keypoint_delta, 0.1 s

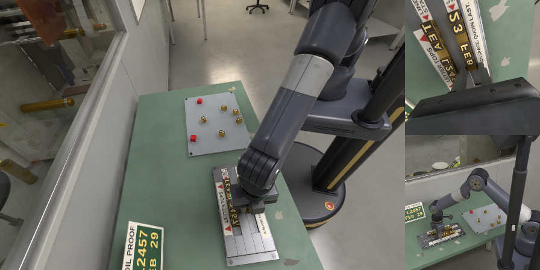R 82 564 202, 1 100 -1, 99 -1 11, 29. Base. Camera 594, -7 75 66, 100 10 0

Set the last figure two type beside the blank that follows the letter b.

R500485503 B500500500
